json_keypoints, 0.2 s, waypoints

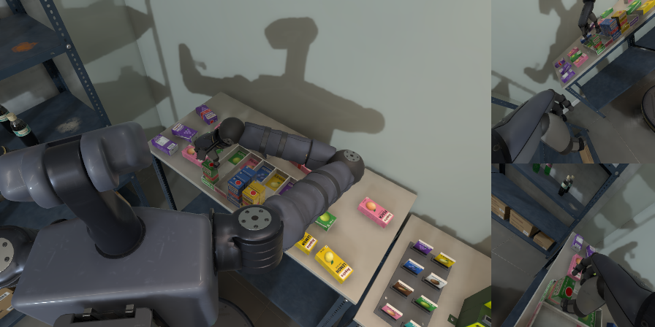R 461 -111 120, 0 0 -100, 70 71 0, 32, tips 15 14 124, 15 79 125, 6 43 69, -10 41 60, -22 41 55. L 380 338 180, 0 0 -100, -67 74 0, 37, tips 15 -11 124, 15 -83 125, 6 -43 74, -10 -40 66, -22 -39 59. Camera -191 -190 877, 64 -4 -77, -8 -100 -1
{"right": {"points": [460.6, -110.8, 240.2, 442.5, -129.2, 120.1, 479.2, -92.2, 120.2], "thumb": [14.9, 14.3, 124.4], "index": [14.9, 79.5, 125.1], "middle": [6.3, 43.4, 68.7], "ring": [-10.3, 41.4, 60.1], "little": [-22.0, 41.1, 54.7]}, "left": {"points": [379.9, 337.6, 300.2, 361.1, 358.6, 180.1, 399.1, 316.5, 180.2], "thumb": [15.2, -11.2, 124.3], "index": [14.8, -82.5, 125.4], "middle": [6.5, -43.3, 73.9], "ring": [-10.1, -40.4, 65.7], "little": [-21.6, -39.1, 59.1]}}

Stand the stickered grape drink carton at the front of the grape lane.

{"right": {"points": [496.4, -112.8, 252.0, 472.7, -127.0, 132.0, 516.8, -93.6, 132.1], "thumb": [14.9, 10.3, 124.4], "index": [14.8, 82.5, 125.1], "middle": [6.3, 43.4, 73.7], "ring": [-10.3, 40.4, 65.1], "little": [-21.0, 39.1, 57.7]}, "left": {"points": [380.2, 337.8, 300.1, 361.2, 358.8, 180.0, 399.4, 316.6, 180.1], "thumb": [15.3, -11.0, 124.3], "index": [14.9, -82.7, 125.4], "middle": [6.5, -44.0, 73.4], "ring": [-10.2, -41.0, 65.2], "little": [-21.3, -39.2, 58.5]}}
